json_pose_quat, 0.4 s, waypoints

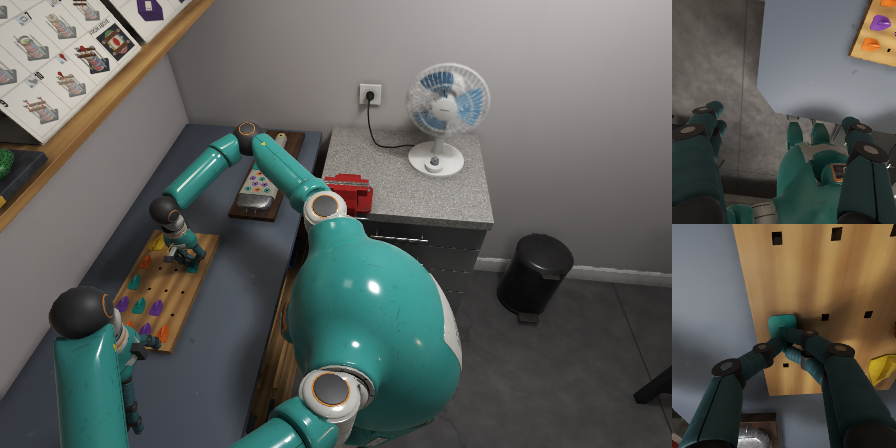R 478 -275 46, 0 -10 -99, 99 -16 1, 1, tips 0 -9 146, 12 9 147, -12 8 147. L 400 189 282, 0 0 -100, 0 -100 0, 126, tips 0 75 145, 12 -74 147, -12 -74 147. Base. Camera 53 495 1002, 0 -69 -73, -100 2 -2
{"right": {"position": [0.478, -0.275, 0.046], "rotation": [0.039, 0.760, 0.648, -0.036], "gripper": 0.001, "thumb": [0.000, -0.009, 0.146], "index": [0.012, 0.009, 0.147], "middle": [-0.012, 0.008, 0.147]}, "left": {"position": [0.400, 0.189, 0.282], "rotation": [0.000, 1.000, 0.000, 0.000], "gripper": 0.126, "thumb": [0.000, 0.075, 0.145], "index": [0.012, -0.074, 0.147], "middle": [-0.012, -0.074, 0.147]}, "base": [0.000, 0.000, 0.000]}

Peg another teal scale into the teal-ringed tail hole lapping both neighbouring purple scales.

{"right": {"position": [0.469, -0.294, 0.091], "gripper": 0.000, "thumb": [0.000, -0.004, 0.144], "index": [0.012, 0.004, 0.145], "middle": [-0.012, 0.003, 0.145]}}
